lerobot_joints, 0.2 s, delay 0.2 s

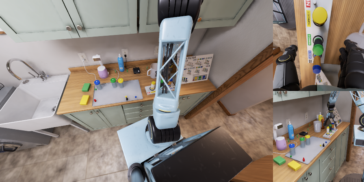R joints 18 26 -24 123 18 35 -44, 473 -331 1031, 0 0 -100, 98 -19 0, 146, tips 0 -85 178, 30 91 178, 0 84 180, -30 91 178. Torso joints 592. Camera 6 174 1733, 53 -24 -81, -41 -91 0
{"j1.pos": 18.0, "j2.pos": 25.9, "j3.pos": -24.2, "j4.pos": 122.9, "j5.pos": 17.9, "j6.pos": 34.5, "j7.pos": -43.9, "grip.pos": 96, "thumb_x.pos": 0.0, "thumb_y.pos": -84.9, "thumb_z.pos": 178.4, "index_x.pos": 30.3, "index_y.pos": 91.3, "index_z.pos": 178.1, "middle_x.pos": 0.0, "middle_y.pos": 84.5, "middle_z.pos": 180.3, "ring_x.pos": -30.3, "ring_y.pos": 90.8, "ring_z.pos": 178.3, "t1.pos": 591.8}

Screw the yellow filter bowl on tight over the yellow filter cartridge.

{"j1.pos": 17.1, "j2.pos": 24.7, "j3.pos": -24.6, "j4.pos": 122.9, "j5.pos": 16.9, "j6.pos": 35.5, "j7.pos": -43.5, "grip.pos": 99, "thumb_x.pos": 0.0, "thumb_y.pos": -86.4, "thumb_z.pos": 176.4, "index_x.pos": 30.3, "index_y.pos": 85.3, "index_z.pos": 178.2, "middle_x.pos": 0.0, "middle_y.pos": 84.8, "middle_z.pos": 178.6, "ring_x.pos": -30.3, "ring_y.pos": 85.4, "ring_z.pos": 178.2, "t1.pos": 592.0}
